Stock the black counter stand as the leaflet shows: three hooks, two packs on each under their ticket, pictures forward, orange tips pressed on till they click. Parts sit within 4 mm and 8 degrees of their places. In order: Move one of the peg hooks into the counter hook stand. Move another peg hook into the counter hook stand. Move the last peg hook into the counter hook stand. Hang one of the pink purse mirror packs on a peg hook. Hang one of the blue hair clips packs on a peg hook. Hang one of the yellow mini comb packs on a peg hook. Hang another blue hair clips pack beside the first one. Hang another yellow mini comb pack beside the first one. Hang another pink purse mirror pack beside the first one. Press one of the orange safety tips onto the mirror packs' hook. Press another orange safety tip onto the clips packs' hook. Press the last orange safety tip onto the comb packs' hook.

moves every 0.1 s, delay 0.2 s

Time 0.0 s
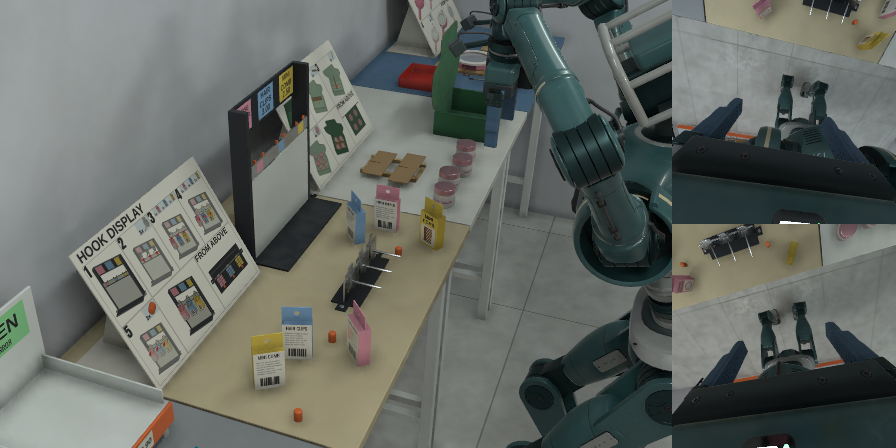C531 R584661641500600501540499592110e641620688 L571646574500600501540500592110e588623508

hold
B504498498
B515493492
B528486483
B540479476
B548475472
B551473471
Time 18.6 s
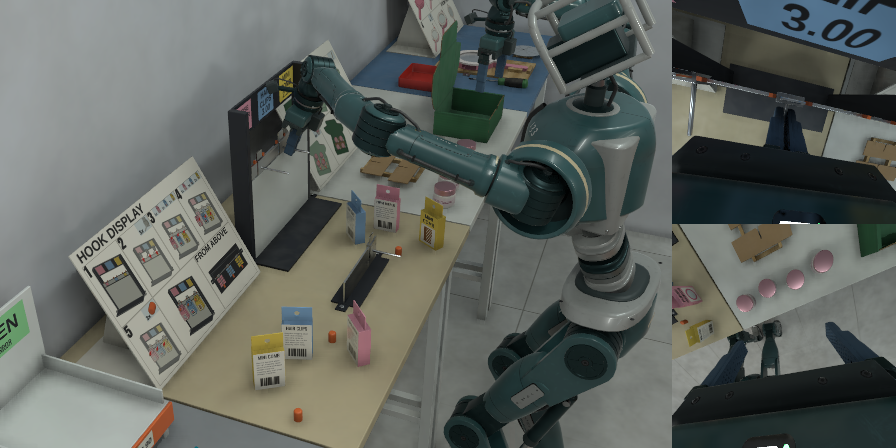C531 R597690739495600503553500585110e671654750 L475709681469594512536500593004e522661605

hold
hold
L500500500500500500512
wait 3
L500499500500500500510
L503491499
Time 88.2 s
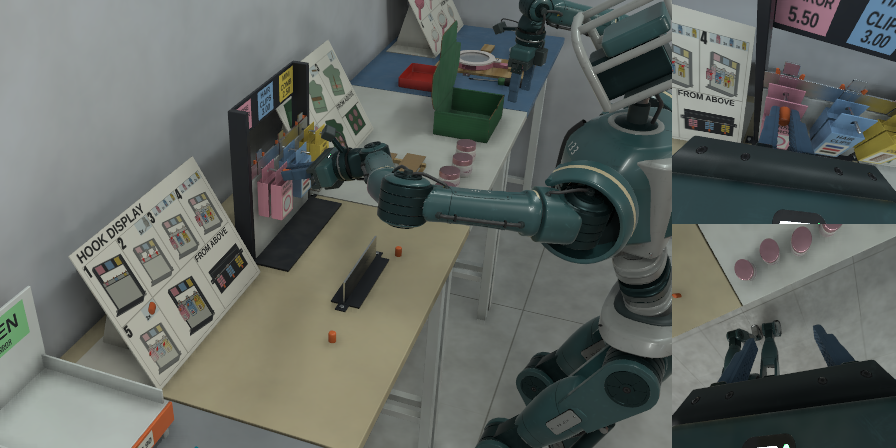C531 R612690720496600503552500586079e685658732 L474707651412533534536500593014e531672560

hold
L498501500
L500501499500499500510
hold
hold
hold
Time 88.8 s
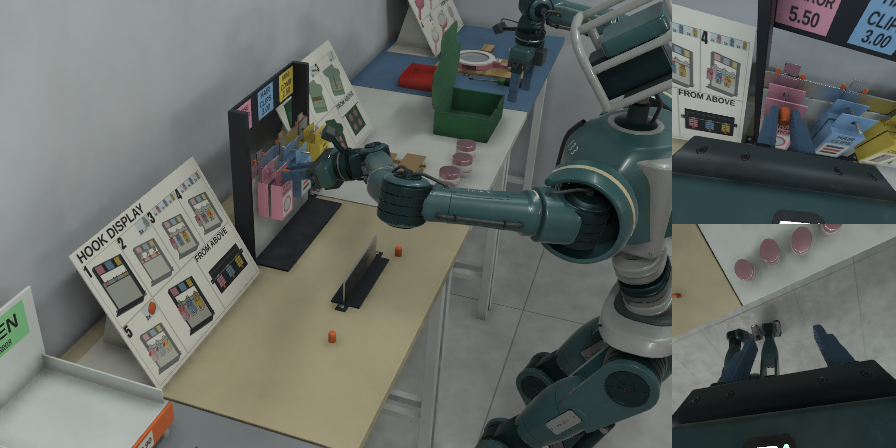C531 R612690720496600503552500586079e685658732 L474707651412533534536500593025e531672560

L502500499500500500511
L511500496
L519500491500500499500
L521506482498500494500
L519515472495500487500
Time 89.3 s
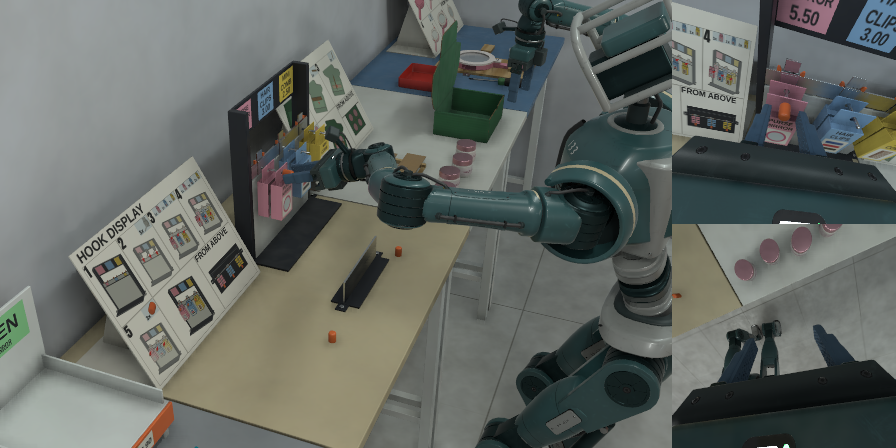C531 R612690720496600503552500586079e685658732 L478707649412533534536500593035e531672558

L514525462492500480500
L511532455489500474500
L512536448487500469500
L514539444487500467500
L514539442487500466500
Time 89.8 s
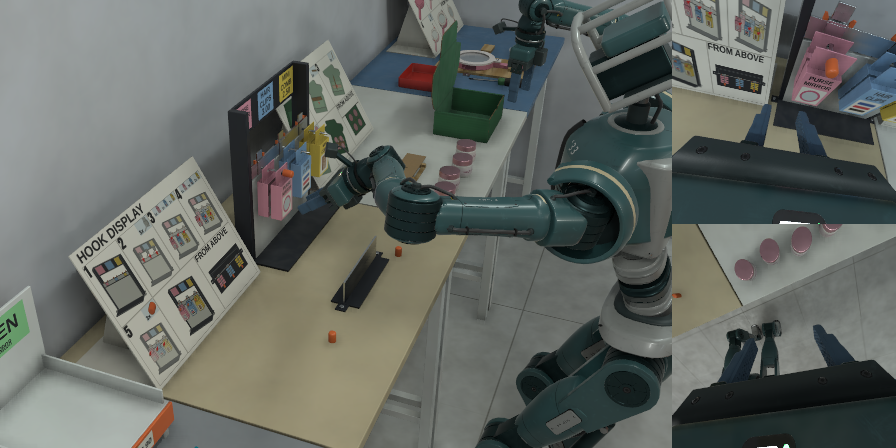C531 R612690720496600503552500586079e685658732 L486721628432569525536501593035e534670541

L515538441486500465500
L516536442486500465500
L516535442486500466500e502506493
L515532445487499468500
L514528451489499471500
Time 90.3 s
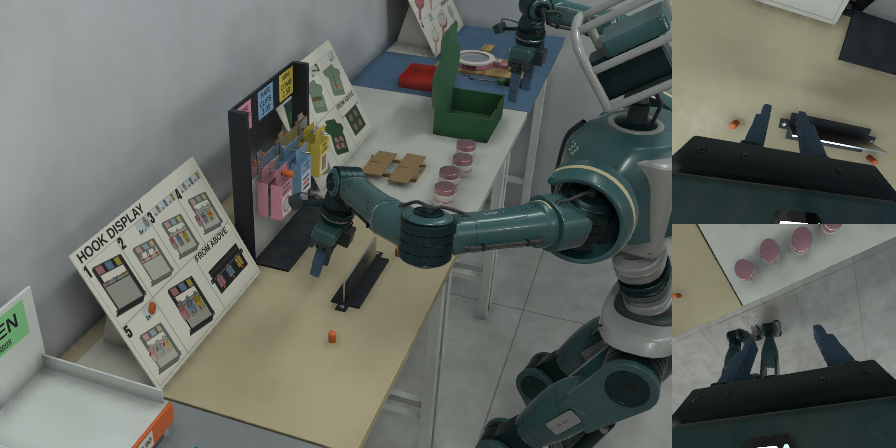C531 R612690720496600503552500586079e685658732 L495741597488599505536500593035e538674530

L511522459490500476500
L509517467492500481500
L506512478494500487500
L504507486496500492500
L502503493
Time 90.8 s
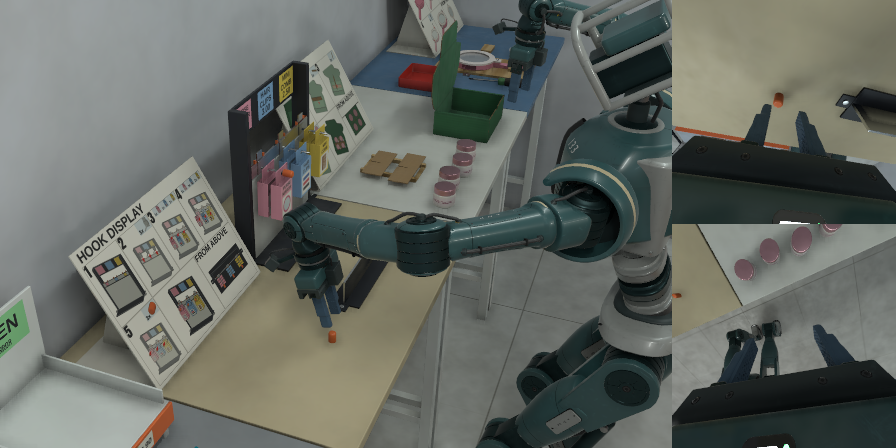C531 R612690720496600503552500586079e685657732 L500752577529595490536499593035e537679533

hold
L500500500500500500500
hold
L499501500
L499508500
L499516501
L499520502499501500500
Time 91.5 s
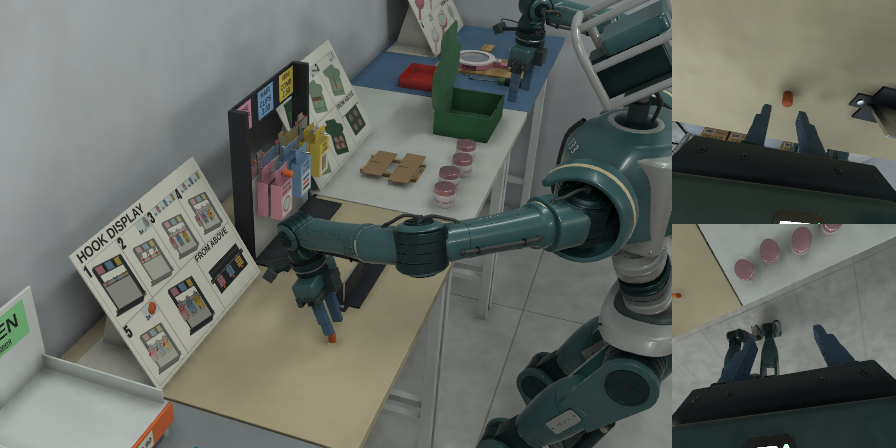C531 R612690720496600503552500586079e685657732 L501753575532594488536500593035e536680533

L499518502499501500471
L500510502
L500503500
hold
hold
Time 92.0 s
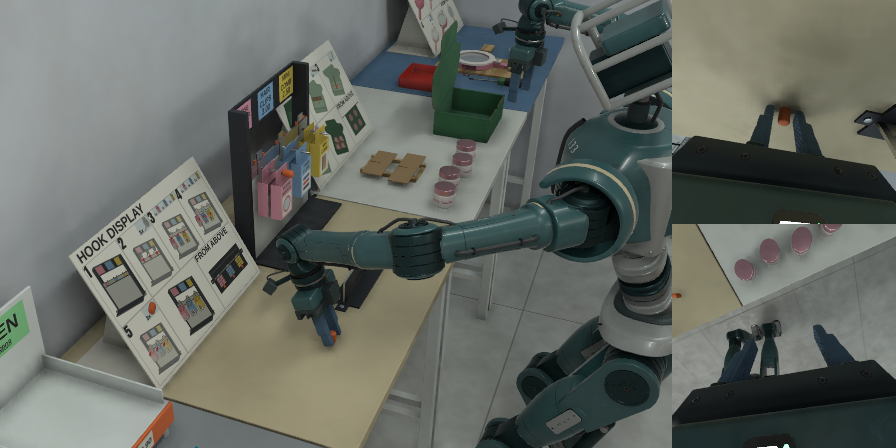C531 R612690720496600503552500586079e685657732 L500761576532594487537501593019e535683536

hold
L500498500
L500489501
L499480505501500501500
L498477518503500507500
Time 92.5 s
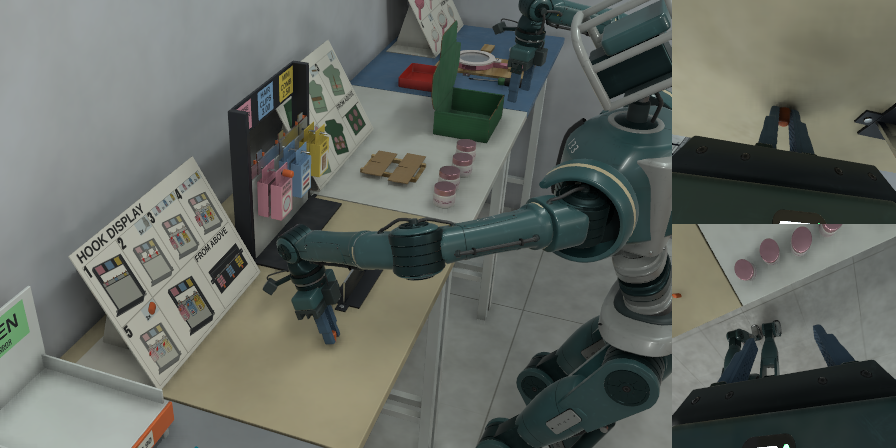C531 R612690720496600503552500586079e685657732 L500758576531594487537500593015e535682536

L497479532505500514500e501485498
L494479546508500520500
L493477556510500523500
L492474561511500525500
L492473562511500526500
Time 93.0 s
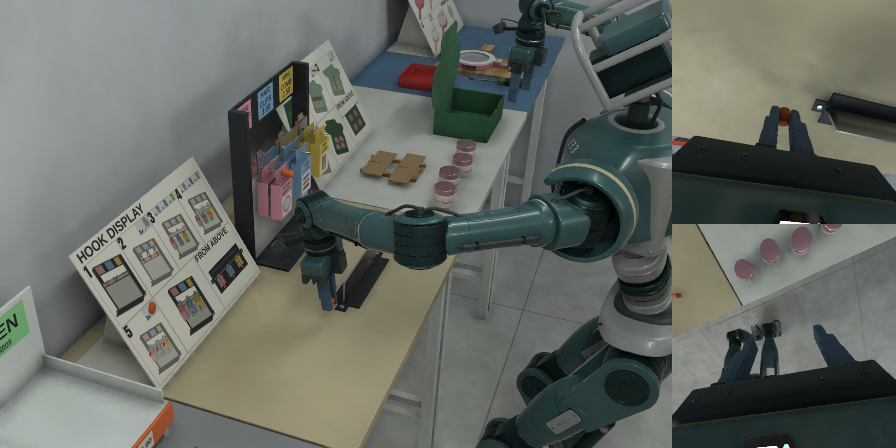C531 R612690720496600503552500586079e685657732 L498747595504600497536501593015e536675535

L492472562511500527500
L493471563511500527500e495486525
L493470563512500527500e495486531
L493470561511500526500
L493470561511501526500
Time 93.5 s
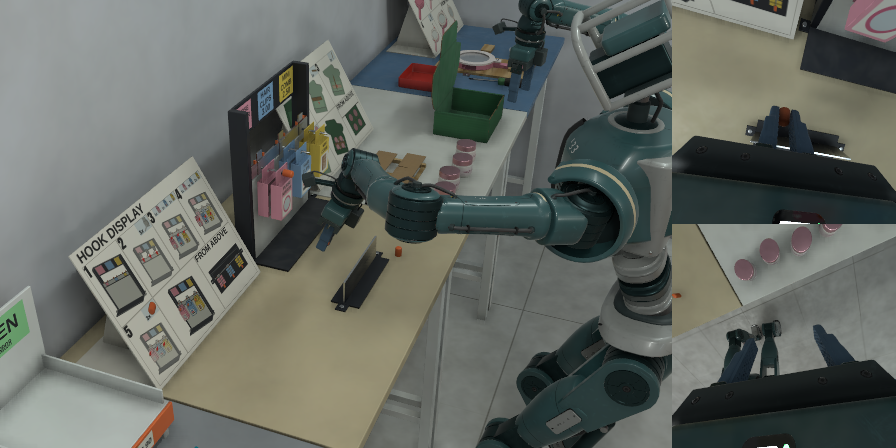C531 R612690720496600503552500586079e685657732 L494732629456588516536501593015e533668548

L493469561511500527500
L494469560511500527500
L495470557510500525500
L495474549509500522500
L496479539507500518500
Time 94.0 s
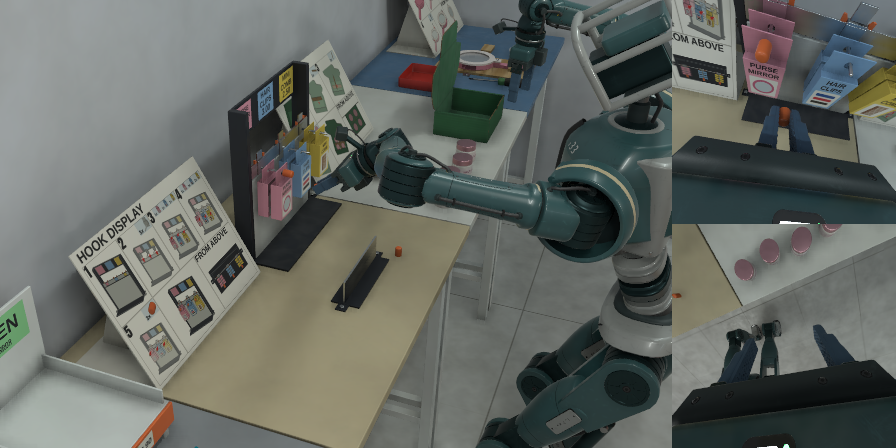C531 R612690720496600503552500586079e685657732 L490715661421553531536500593015e532666572

L497486526505499513500
L498491516503499508500
L498495507501500504500
hold
hold
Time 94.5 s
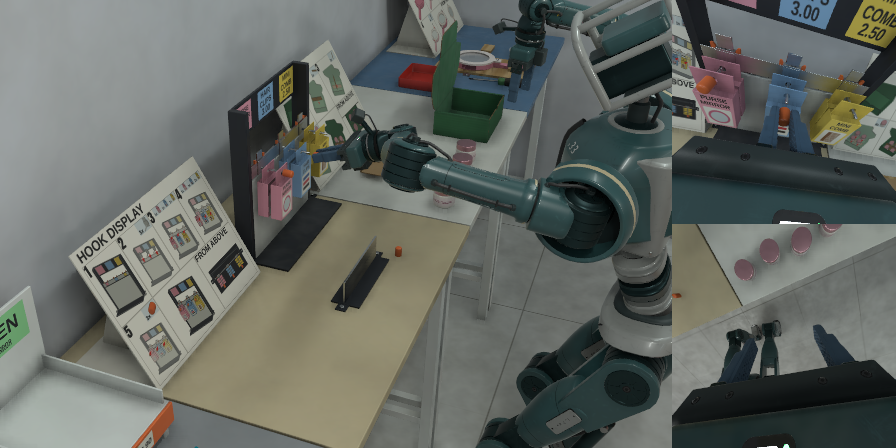C531 R612690720496600503552500586079e685657732 L489707675412533534536500593015e535668584

hold
hold
L498500501
L495499502
L494499503
L494500503
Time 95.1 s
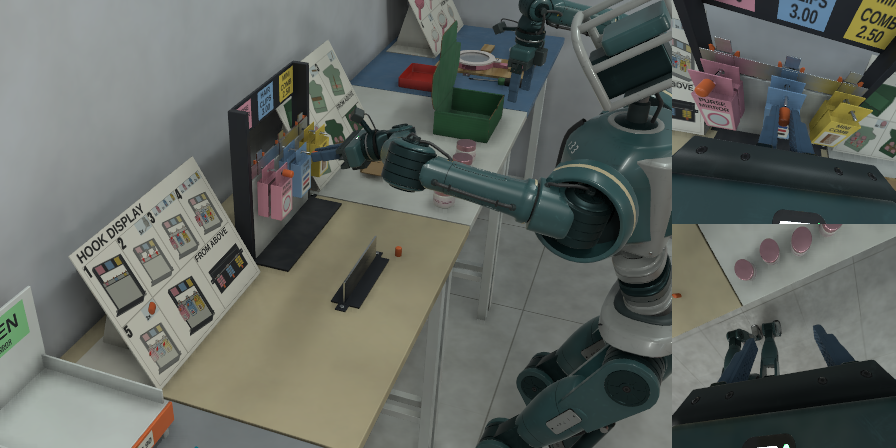C531 R612690720496600503552500586079e685657732 L488707675412533534536500593015e535668584

L494500503
L493500502
L493500502
L493500502
L495501502
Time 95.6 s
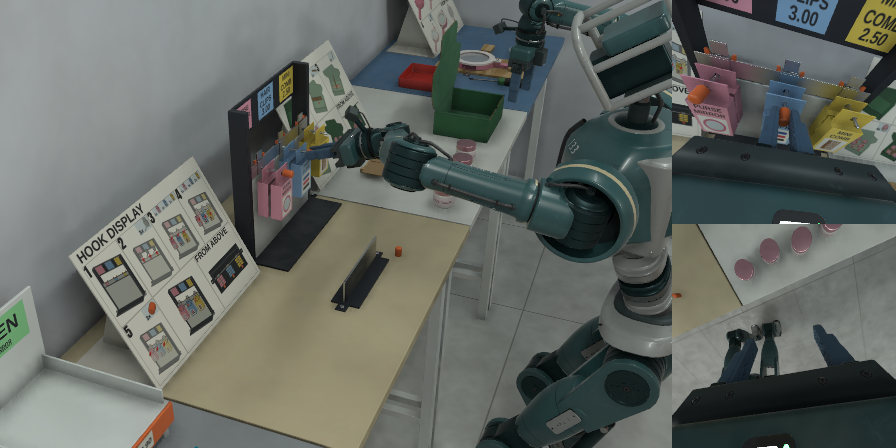C531 R612690720496600503552500586079e685657732 L485707676412533534536500593015e535669585

L495501501
L495501501
L494501502
L493501502
hold
hold
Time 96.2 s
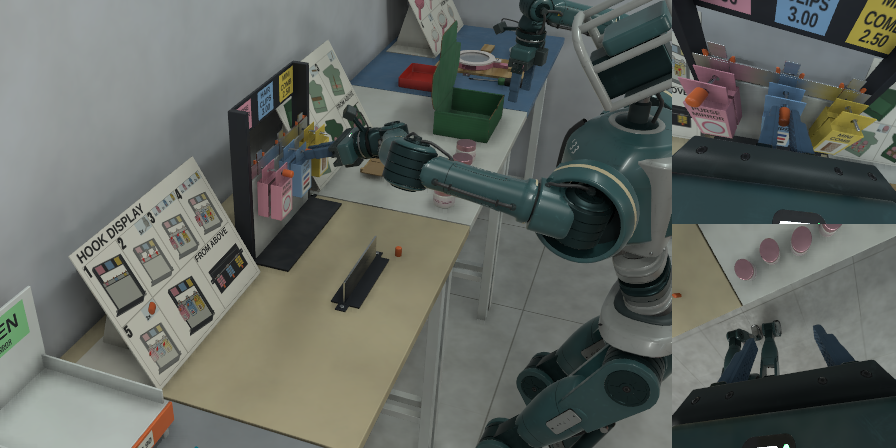C531 R612690720496600503552500586079e685657732 L485707677412533534536500593015e535669586

L495502501
L495501501
L494501502
hold
hold
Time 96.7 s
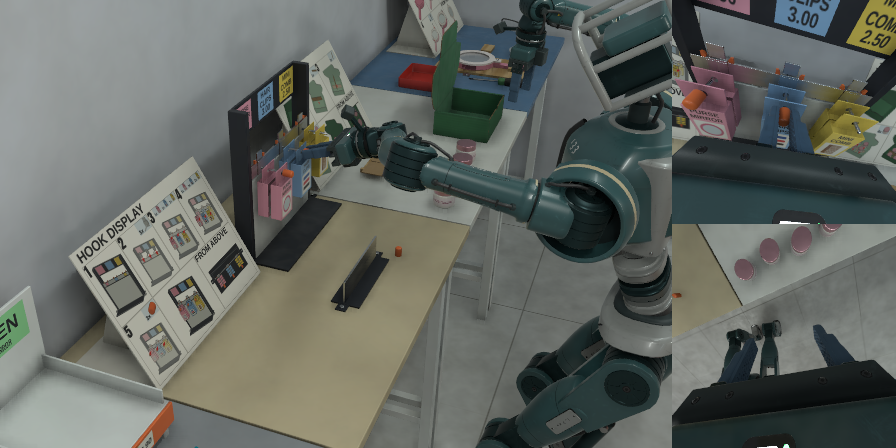C531 R612690720496600503552500586079e685657732 L484707677412533534536500593015e535669586

hold
L497502500
L500502499501500500510
hold
hold
hold
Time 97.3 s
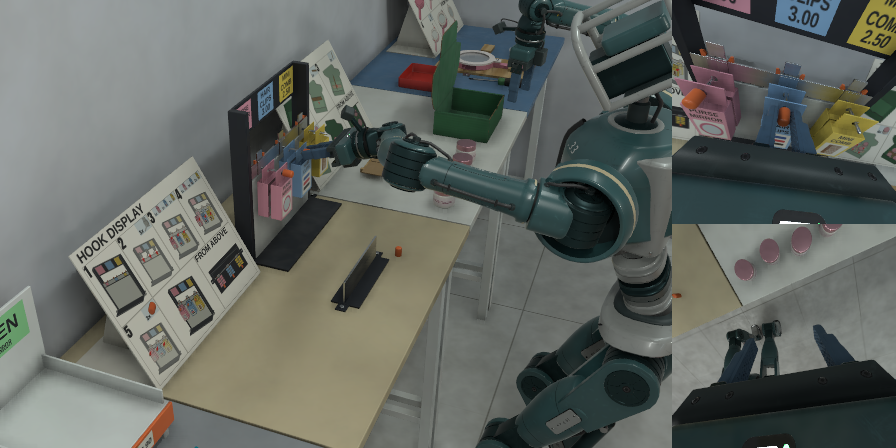C531 R612690720496600503552500586079e685657732 L484707677412533534536499593025e535669586

L502500499500500500511
L510499496
L518499492499499499500
L525505490498498495500
L528512488496497489500
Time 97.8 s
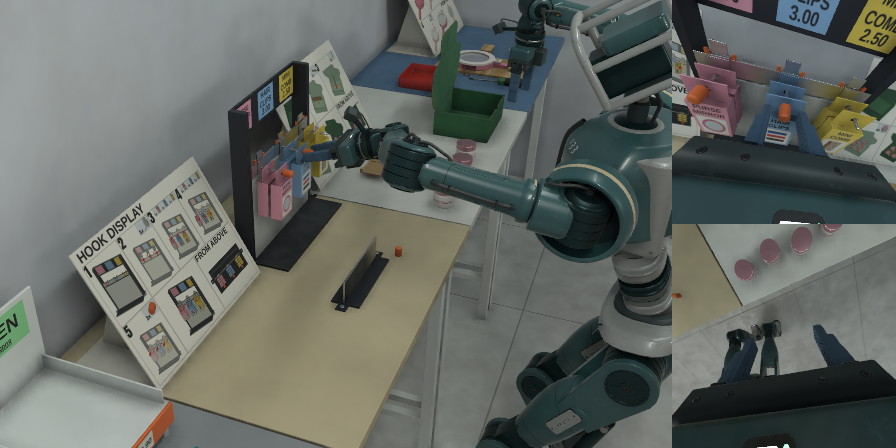C531 R612690720496600503552500586079e685657732 L488707675412533534536500593036e535668584

L529520486493495481500
L529526485491493475500
L533533484491492469500
L539537482490491464500
L543538480491490461500
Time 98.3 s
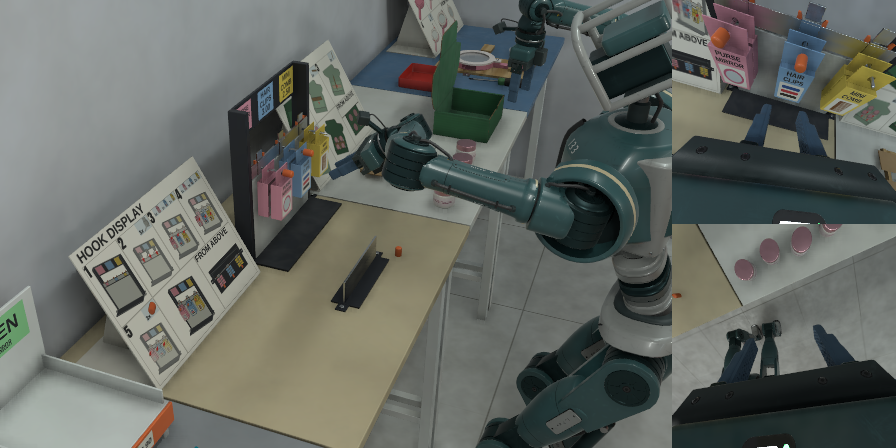C531 R612690720496600503552500586079e685657732 L504719668429567520526499597036e535668584

L545538481492490460500
L545536482494490460500
L544533483495491461500
L539529485497492465500
L532526488498493470500
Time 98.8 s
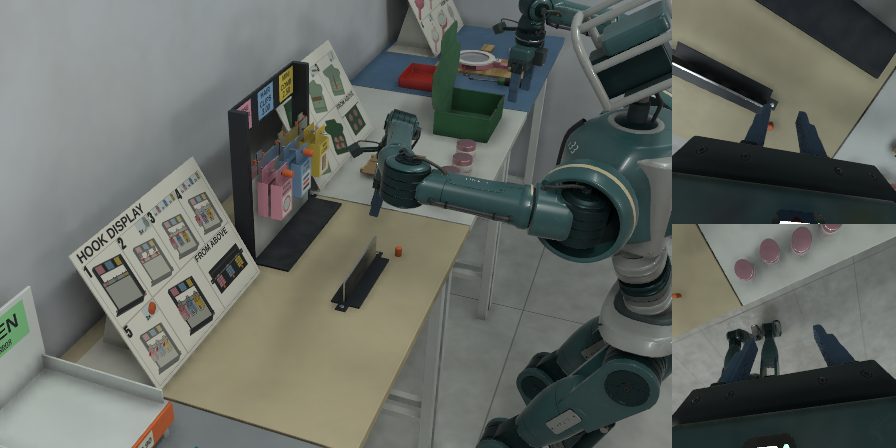C531 R612690720496600503552500586079e685657732 L528738658491600502509499600036e533679582

L521526493499494476500
L511525497499495482500
L505520499500497488500
L503514501500498492500
L501507501
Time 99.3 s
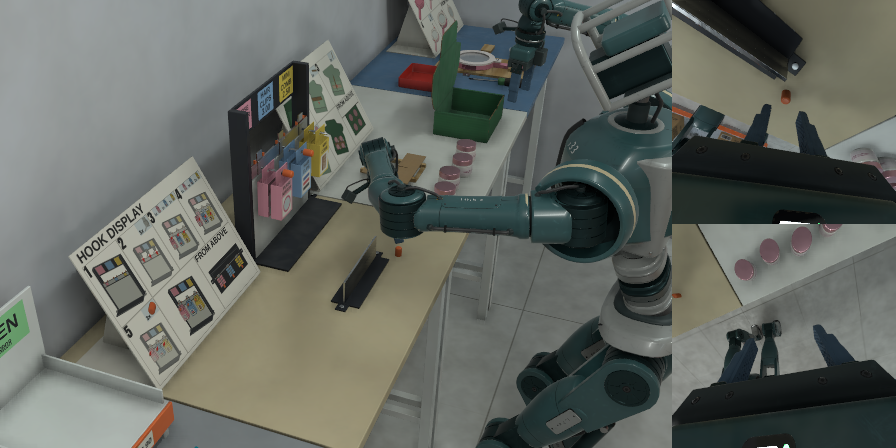C531 R612690720496600503552500586079e685657732 L538751655531595501498499600036e533692580

hold
hold
L499508500
L500516500
L501518500500501500500
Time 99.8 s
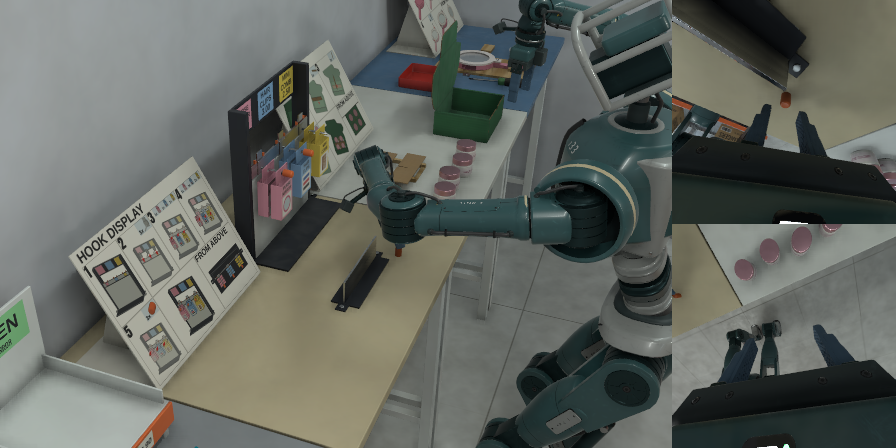C531 R612690720496600503552500586079e685657732 L538754655534594501497500600036e533694581

L500516500500501500471
L500510500
hold
L500500500
hold
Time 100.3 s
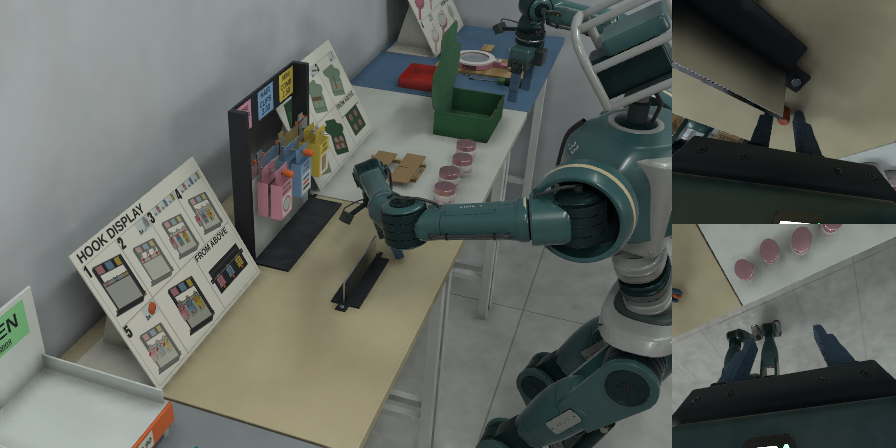C531 R612690720496600503552500586079e685657732 L539761655534594501498500600018e534697582

hold
L500499500
L500491500
L499482501500500501500
L493478506500502507500
L487478513500504514500
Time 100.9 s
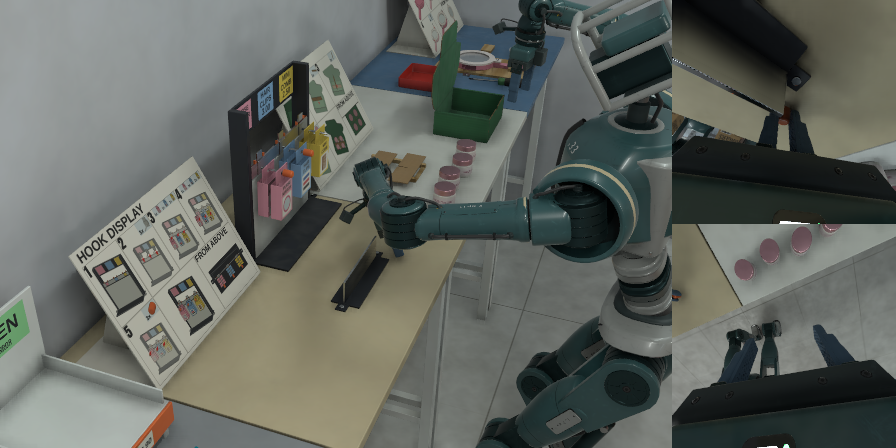C531 R612690720496600503552500586079e685657732 L539758655534594501498500600015e534695581

L482478520500505521500
L477475525501506527500
L471470530503507532500
L467465535504509536500
L465461539505510539500
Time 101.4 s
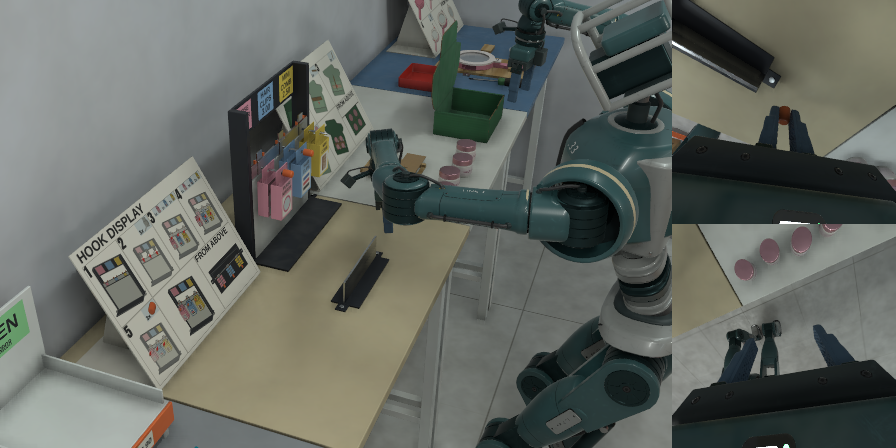C531 R612690720496600503552500586079e685657732 L529746665499600500507500600015e536682591

L465458541507510540500
L466458540509509539500
L469459538510509536500
L473463535510509532500
L478468530509508528500
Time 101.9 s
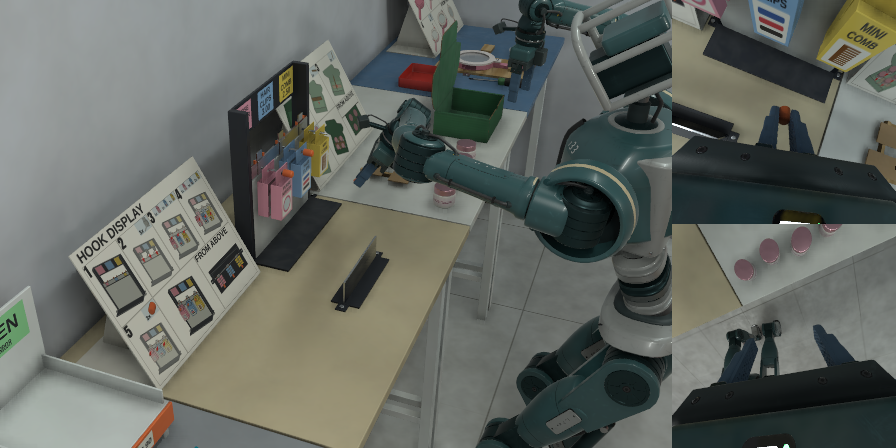C531 R612690720496600503552500586079e685657732 L509722687431570518525500597015e543670603

L482474524508506523500
L486479519506504518500
L491486513504503512500
L495491508503502507500
L497496504502501504500
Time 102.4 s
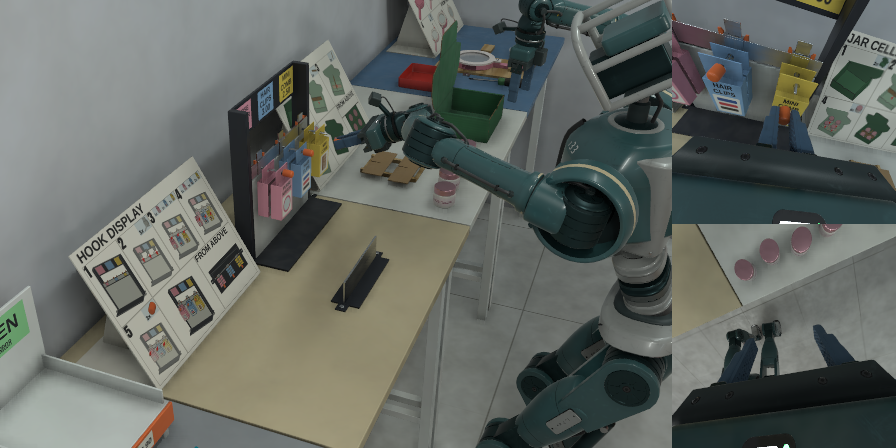C531 R612690720496600503552500586079e685657732 L501709699413537532535500594015e547668609

hold
hold
hold
L498501500
L495501502500499499500
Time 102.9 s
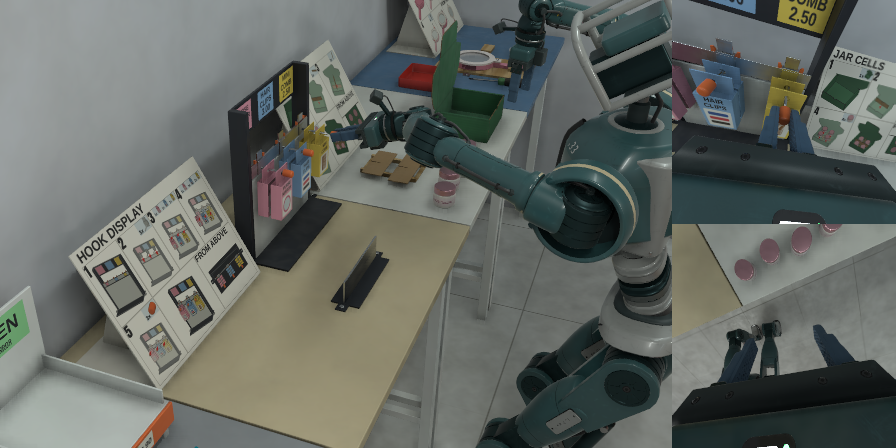C531 R612690720496600503552500586079e685657732 L500707700412532534536500593015e547669609

L493501503
L493501503
L493500503
L494500503
L493500502
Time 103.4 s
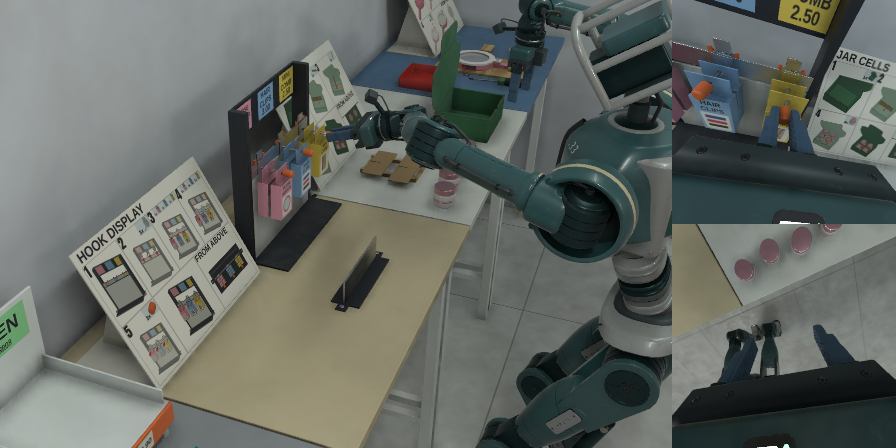C531 R612690720496600503552500586079e685657732 L497707702412532533535499594015e548670611

L494500502
L495500501
L494501501
L493501502
hold
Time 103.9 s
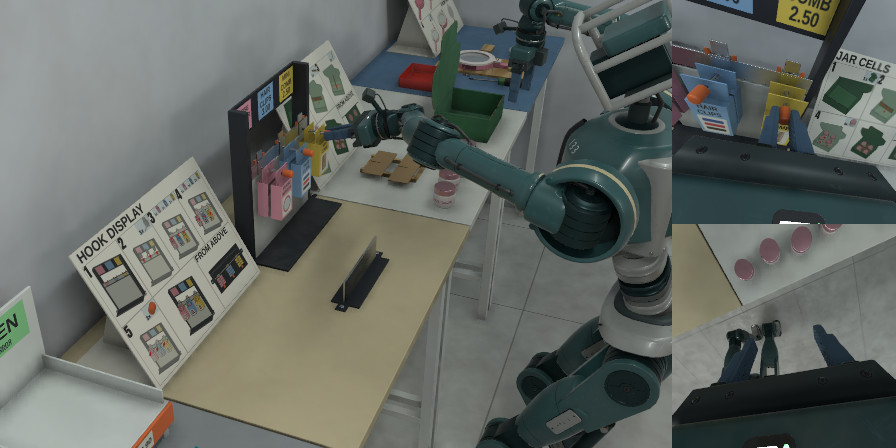C531 R612690720496600503552500586079e685657732 L496707702412533533535499594015e548671611

L493501502
hold
L495502501
L495501501
L493501501
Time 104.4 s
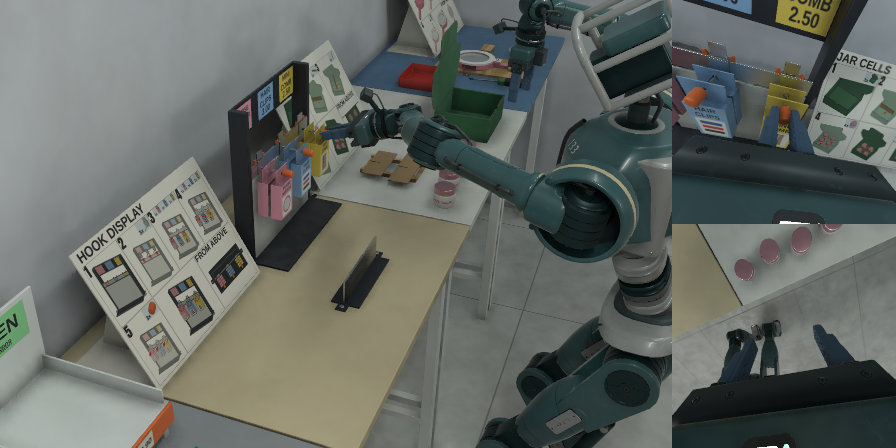C531 R612690720496600503552500586079e685657732 L495707703412532533535499594015e549671612

hold
L493502501
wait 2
L496502500
L499502499499500500510
L499501499
hold
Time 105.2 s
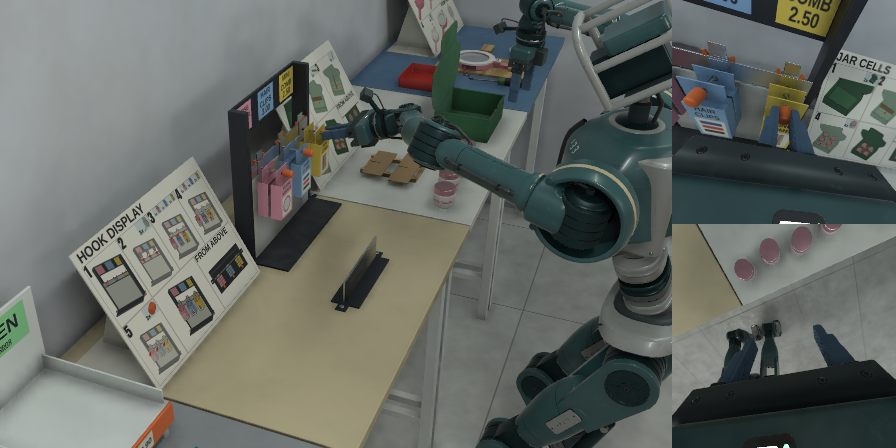C531 R612690720496600503552500586079e685657732 L495707702412533534535500594016e548671611

hold
L502500499500500500511
L508500497
L516499494500500499540
L525497490499500496540
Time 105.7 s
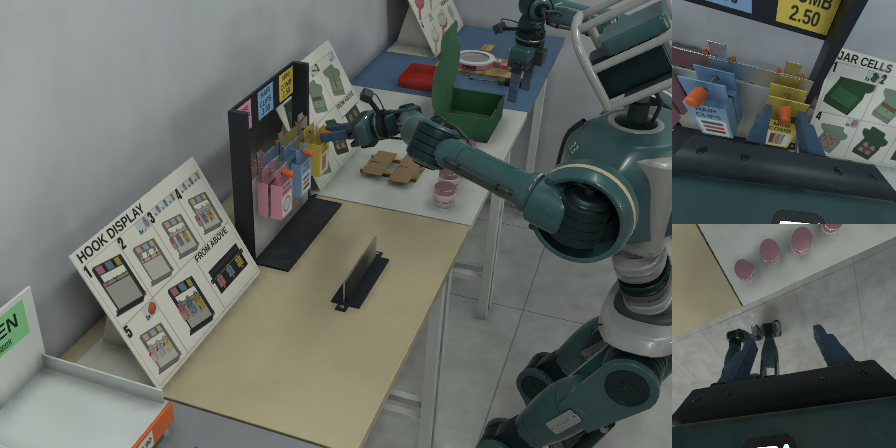C531 R612690720496600503552500586079e685657732 L496707702412533533535500594036e548670611

L531494488498500493535
L533492487495500488500
L533491487493500484500
L529491488494500485500
L524492491495500487500
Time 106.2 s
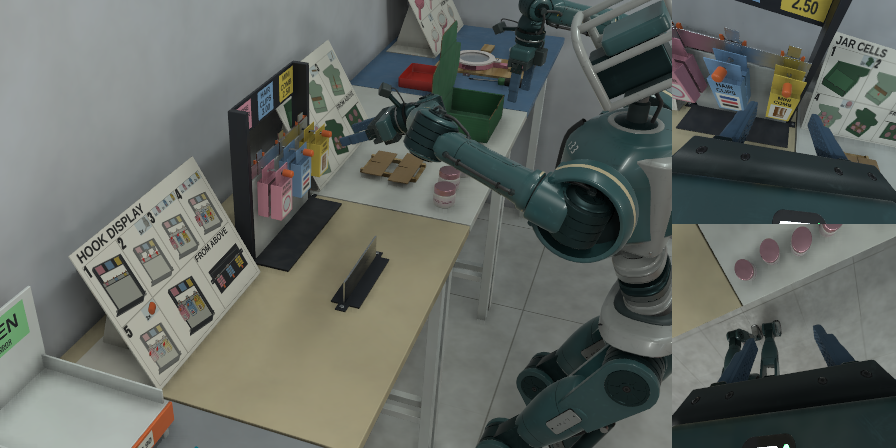C531 R612690720496600503552500586079e685657732 L513704695420552531536500593080e546662606

L517494494496499490500
L511497496497499493500
L506499498
hold
hold
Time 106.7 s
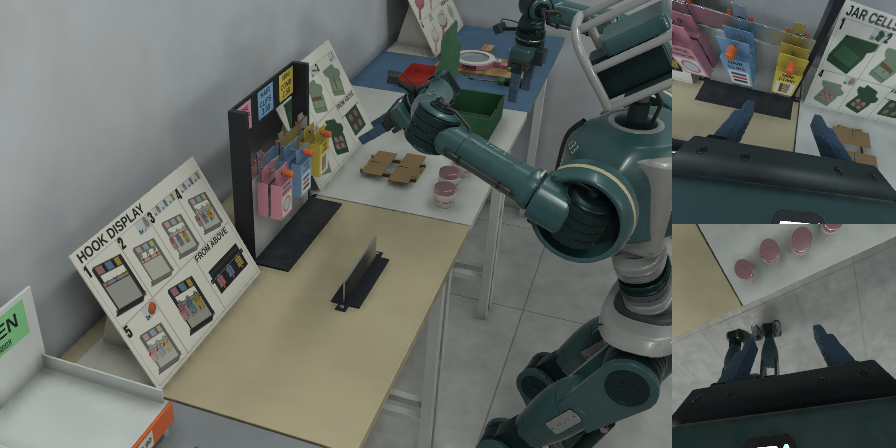C531 R612690720496600503552500586079e685657732 L520702692427563527535500594080e546659604

hold
hold
hold
hold
hold
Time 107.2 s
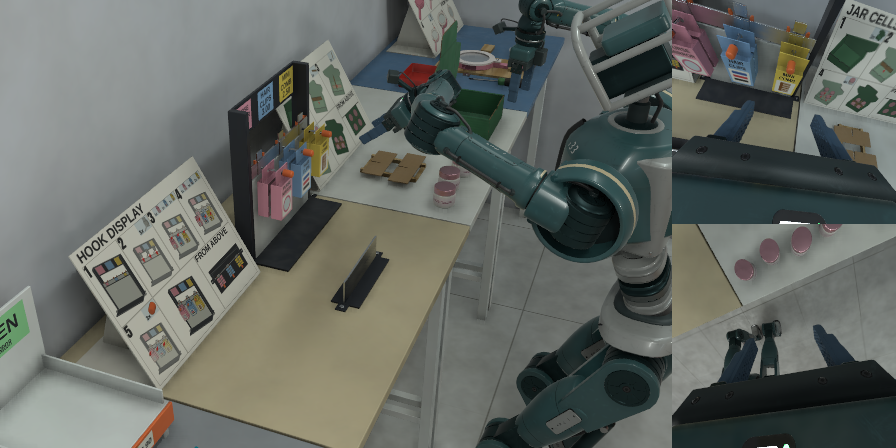C531 R612690720496600503552500586079e685657732 L520702692427563527535500594080e546659604

hold
hold
hold
hold
hold
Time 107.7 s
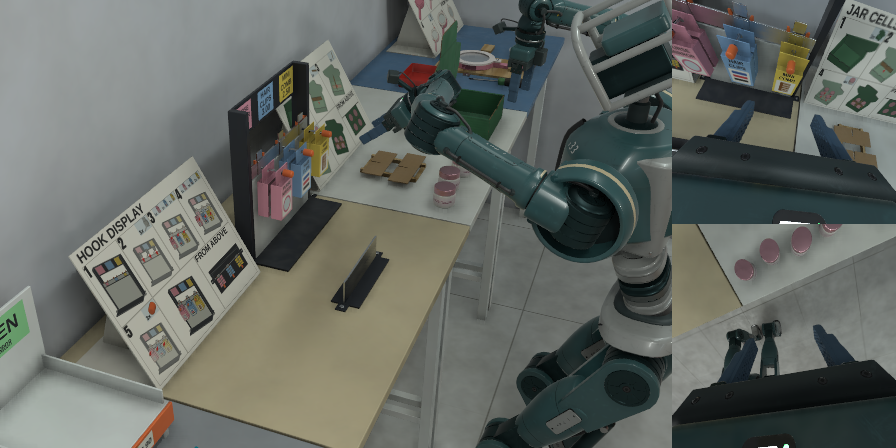C531 R612690720496600503552500586079e685657732 L520702692427563527535500594080e546659604

done
